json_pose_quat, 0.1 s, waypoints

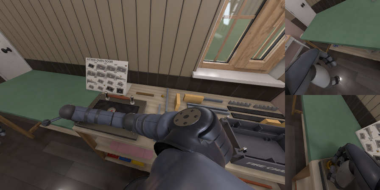R 667 -69 36, 2 1 -100, 97 -24 2, 1, tips 17 35 104, 19 58 106, 6 43 74, -10 40 67, -21 39 60. L 734 209 157, 0 0 -100, -97 22 0, 29, tips 15 -24 125, 24 -69 125, 6 -69 126, -10 -40 66, -21 -39 60. Base. Head -51 42. Camera 97 -65 596, 47 -57 -67, -77 -63 0
{"right": {"position": [0.667, -0.069, 0.036], "rotation": [0.003, 0.787, 0.618, 0.009], "gripper": 0.001, "thumb": [0.017, 0.035, 0.104], "index": [0.019, 0.058, 0.106], "middle": [0.006, 0.043, 0.074], "ring": [-0.010, 0.040, 0.067], "little": [-0.021, 0.039, 0.060]}, "left": {"position": [0.734, 0.209, 0.157], "rotation": [0.001, -0.623, 0.782, -0.002], "gripper": 0.029, "thumb": [0.015, -0.024, 0.125], "index": [0.024, -0.069, 0.125], "middle": [0.006, -0.069, 0.126], "ring": [-0.010, -0.040, 0.066], "little": [-0.021, -0.039, 0.060]}, "base": [0.000, 0.000, 0.000], "head": [-0.886, 0.735]}

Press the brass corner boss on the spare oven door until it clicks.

{"right": {"position": [0.667, -0.070, 0.010], "rotation": [-0.002, 0.788, 0.616, 0.000], "gripper": 0.000, "thumb": [0.018, 0.038, 0.105], "index": [0.019, 0.056, 0.107], "middle": [0.006, 0.043, 0.072], "ring": [-0.010, 0.041, 0.065], "little": [-0.021, 0.039, 0.058]}, "left": {"position": [0.737, 0.209, 0.154], "rotation": [0.000, -0.624, 0.782, -0.001], "gripper": 0.030, "ring": [-0.010, -0.039, 0.064], "little": [-0.021, -0.039, 0.059]}, "head": [-0.873, 0.735]}
